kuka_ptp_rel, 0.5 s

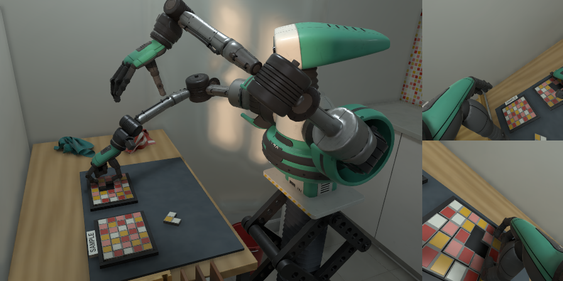R joints 92 67 -99 95 62 -46 42, 580 -340 27, 0 -1 -100, 100 -2 0, 27, tips 17 18 107, 17 76 108, 6 45 63, -10 42 56, -22 42 51. L joints 131 5 -83 73 -94 96 -113, 489 -87 407, 0 0 -100, -100 0 0, 96, tips 15 12 123, 21 -106 124, 4 -106 125, -13 -107 122, -28 -104 102. Torso joints 258. Base. Camera 652 770 648, -36 -85 -39, -92 38 2

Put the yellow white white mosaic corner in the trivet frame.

R: PTP_REL {A1 1.03, A2 0.49, A3 0.86, A4 1.74, A5 -0.19, A6 -2.46, A7 0.89}
R: GRIP(35.1)
R: SET_thumb({thumb_x -0.9, thumb_y -9.1, thumb_z 5.1})
R: SET_index({index_x -1.5, index_y 9.2, index_z 5.9})
R: SET_middle({middle_x 0.0, middle_y -1.5, middle_z 6.7})
R: SET_ring({ring_x 0.2, ring_y -0.7, ring_z 3.3})
R: SET_little({little_x -0.8, little_y -0.2, little_z 2.9})
